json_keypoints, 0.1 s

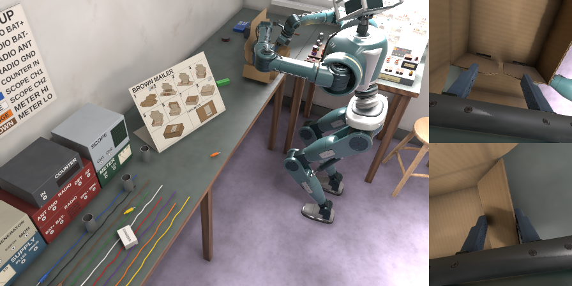R 474 -254 50, 40 0 -92, 0 -100 -1, 46. L 472 -24 80, 1 -1 -100, -100 0 -1, 72. Base. Camera -76 1563 1083, 34 -64 -69, -89 -46 0
{"right": {"points": [426.5, -254.1, 159.6, 474.5, -220.6, 49.7, 474.3, -286.8, 49.3]}, "left": {"points": [471.3, -22.5, 200.1, 426.6, -23.9, 79.7, 518.3, -23.7, 80.6]}, "base": [0.0, 0.0, 0.000]}

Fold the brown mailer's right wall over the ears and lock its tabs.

{"right": {"points": [417.6, -254.5, 136.4, 477.9, -221.4, 32.7, 477.8, -287.5, 32.6]}, "left": {"points": [472.3, -22.4, 191.2, 426.3, -23.4, 71.1, 518.4, -23.2, 71.2]}, "base": [0.1, 0.0, 0.000]}
